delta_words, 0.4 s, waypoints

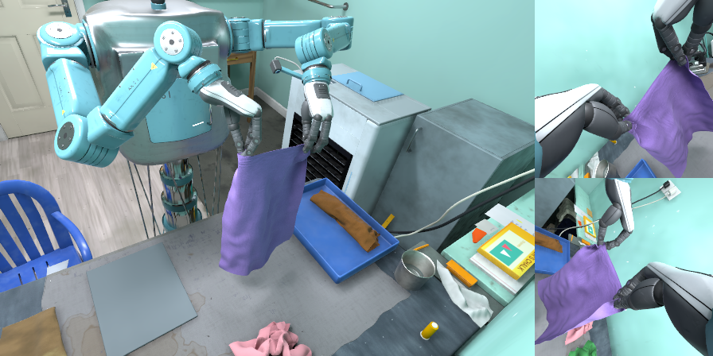R -15 346 496, 10 95 -29, 96 -17 -22, 0, tips 16 43 125, 23 50 126, 6 49 126. L 126 372 573, -8 98 -19, -31 16 94, 0, tips 14 -45 122, 23 -55 124, 4 -55 125. Base. Camera 814, 6 64 77, 100 -9 0

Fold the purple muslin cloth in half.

R right 0 tipaway 0 open 1t502528488i496482491m498490494 L left 13 down 48 near 6 tipnear 5 ccw 1 tipleft 17 open 1t503484493i497512495m500506497
